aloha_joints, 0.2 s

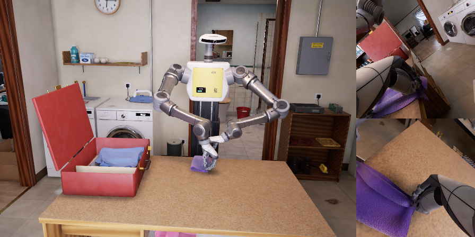R joints 66 23 -81 77 77 -57 -20, 640 2 30, -2 -34 -94, 8 94 -34, 0, tips 19 50 132, 26 63 136, 5 61 135, -11 56 132. L joints 43 49 -84 118 63 -21 -18, 429 14 29, 0 -31 -95, 0 95 -31, 0, tips 19 -50 132, 26 -56 134, 7 -62 136, -11 -54 131. Torso joints 809. Base. Camera 2147 -31 729, -96 -8 -27, -9 100 1
[0.750, 0.848, -1.457, 2.064, 1.103, -0.360, -0.318, 0.00, 0.019, -0.050, 0.132, 0.026, -0.056, 0.134, 0.007, -0.062, 0.136, -0.011, -0.054, 0.131, 1.153, 0.404, -1.420, 1.341, 1.345, -1.002, -0.342, 0.00, 0.019, 0.050, 0.132, 0.026, 0.063, 0.136, 0.005, 0.061, 0.135, -0.011, 0.056, 0.132, 0.809, 0.000, 0.000, 0.000]

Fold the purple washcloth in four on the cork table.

[0.744, 0.845, -1.455, 2.064, 1.095, -0.364, -0.314, 0.00, 0.023, -0.084, 0.112, 0.020, -0.037, 0.124, 0.006, -0.047, 0.128, -0.011, -0.053, 0.131, 1.153, 0.406, -1.421, 1.343, 1.345, -1.003, -0.342, 0.00, 0.023, 0.083, 0.112, 0.021, 0.037, 0.124, 0.006, 0.049, 0.129, -0.011, 0.056, 0.132, 0.809, 0.000, 0.000, 0.000]
